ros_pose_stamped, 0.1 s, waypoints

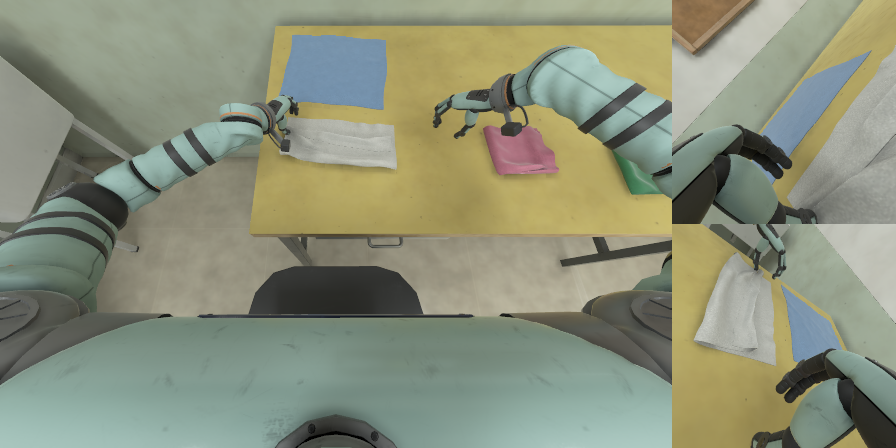R 518 -271 884, 1 1 -100, 64 77 1, 41, tips 13 13 104, 18 67 105, 4 67 105. L 589 122 831, 31 -11 -94, -89 32 -33, 43, tips 13 -12 104, 18 -67 105, 3 -67 105. Base. Head 0 63. Camera 126 -1 1325, 32 0 -95, 0 -100 0
right_pose: {position: {x: 0.5182, y: -0.2712, z: 0.8844}, orientation: {x: 0.337, y: 0.941, z: 0.006, w: 0.004}}
right_gripper: {position: 0.0413}
right_thumb: {thumb_x: 0.0128, thumb_y: 0.0126, thumb_z: 0.1040}
right_index: {index_x: 0.0176, index_y: 0.0665, index_z: 0.1052}
right_middle: {middle_x: 0.0037, middle_y: 0.0666, middle_z: 0.1051}
left_pose: {position: {x: 0.5893, y: 0.1225, z: 0.8311}, orientation: {x: -0.566, y: 0.807, z: -0.137, w: 0.097}}
left_gripper: {position: 0.0429}
left_thumb: {thumb_x: 0.0126, thumb_y: -0.0118, thumb_z: 0.1045}
left_index: {index_x: 0.0177, index_y: -0.0673, index_z: 0.1054}
left_middle: {middle_x: 0.0033, middle_y: -0.0673, middle_z: 0.1054}
base: {forward: 0.0000, left: 0.0000, turn_left: 0.000}
head: {pan: -0.001, tilt: 1.100}

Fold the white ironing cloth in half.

right_pose: {position: {x: 0.5132, y: -0.2562, z: 0.8844}, orientation: {x: 0.367, y: 0.930, z: 0.006, w: 0.004}}
right_gripper: {position: 0.0355}
right_thumb: {thumb_x: 0.0128, thumb_y: 0.0186, thumb_z: 0.1040}
right_index: {index_x: 0.0176, index_y: 0.0625, index_z: 0.1052}
right_middle: {middle_x: 0.0037, middle_y: 0.0652, middle_z: 0.1053}
left_pose: {position: {x: 0.5873, y: 0.1225, z: 0.8391}, orientation: {x: -0.574, y: 0.804, z: -0.125, w: 0.090}}
left_gripper: {position: 0.0391}
left_thumb: {thumb_x: 0.0125, thumb_y: -0.0142, thumb_z: 0.1044}
left_index: {index_x: 0.0178, index_y: -0.0656, index_z: 0.1054}
left_middle: {middle_x: 0.0033, middle_y: -0.0663, middle_z: 0.1054}
base: {forward: 0.0000, left: 0.0005, turn_left: 0.000}
head: {pan: -0.002, tilt: 1.099}
